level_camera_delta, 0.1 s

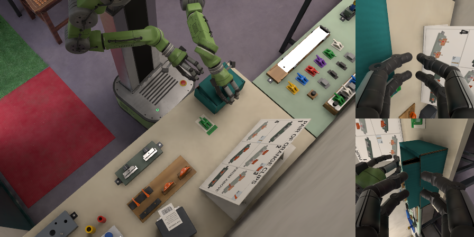R 94 1261 722, 76 44 -48, -30 89 34, 20, tips 18 -18 146, 18 18 147, -18 18 147, -18 -18 146. L 241 1261 607, 48 72 -50, 50 -70 -52, 6, tips 19 10 147, 18 -12 147, -18 -13 147, -18 9 146. Base. Camera 1364, 1 93 38, 100 -1 0

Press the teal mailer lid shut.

R472496463497509501501t500500500i500501500m500501500r500499500 L492483525511499511498t500500500i500502499m500502500r500500500 B500500500
